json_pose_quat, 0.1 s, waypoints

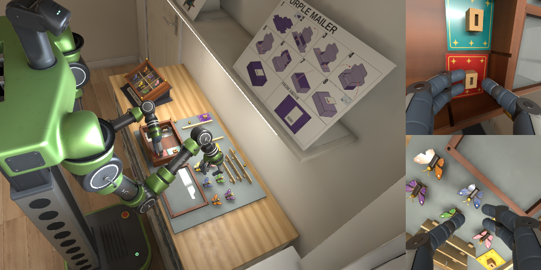R 551 -119 909, 0 0 -100, -71 71 0, 24, tips 0 -21 145, 12 20 147, -12 20 147. L 384 113 848, 6 -38 -92, -6 -92 38, 24, tips 0 21 145, 12 -20 146, -12 -20 147. Base. Camera 108 -701 1982, 36 56 -75, 90 -42 11
{"right": {"position": [0.551, -0.119, 0.909], "rotation": [0.003, 0.383, -0.924, 0.001], "gripper": 0.024, "thumb": [0.000, -0.021, 0.145], "index": [0.012, 0.020, 0.147], "middle": [-0.012, 0.020, 0.147]}, "left": {"position": [0.384, 0.113, 0.848], "rotation": [0.193, 0.980, -0.024, 0.035], "gripper": 0.024, "thumb": [0.000, 0.021, 0.145], "index": [0.012, -0.020, 0.146], "middle": [-0.012, -0.020, 0.147]}, "base": [0.000, 0.000, 0.000]}

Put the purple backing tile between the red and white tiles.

{"right": {"position": [0.552, -0.119, 0.909], "rotation": [0.002, 0.381, -0.925, 0.002], "gripper": 0.025, "index": [0.012, 0.020, 0.146], "middle": [-0.012, 0.020, 0.146]}, "left": {"position": [0.383, 0.110, 0.847], "rotation": [0.186, 0.982, -0.024, 0.032], "thumb": [0.000, 0.020, 0.145], "middle": [-0.012, -0.020, 0.146]}}
